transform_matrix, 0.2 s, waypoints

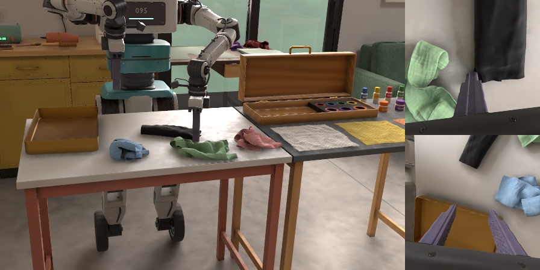R 517 -149 227, -26 0 -97, 97 -2 -26, 65. L 567 131 13, -1 0 -100, -93 36 1, 0. Base. Camera 2111 -300 618, -90 27 -35, 27 96 3
right matrix: 0.018 0.966 -0.258 0.517 1.000 -0.019 -0.003 -0.149 -0.007 -0.258 -0.966 0.227; gripper: 0.065
left matrix: -0.364 -0.931 -0.006 0.567 -0.931 0.364 0.002 0.131 0.000 0.006 -1.000 0.013; gripper: 0.000
base: 0.000 0.000 0.000

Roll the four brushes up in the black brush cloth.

right matrix: 0.017 0.966 -0.258 0.517 1.000 -0.019 -0.003 -0.149 -0.007 -0.258 -0.966 0.226
left matrix: -0.363 -0.932 -0.005 0.569 -0.932 0.363 0.001 0.130 0.000 0.005 -1.000 0.018
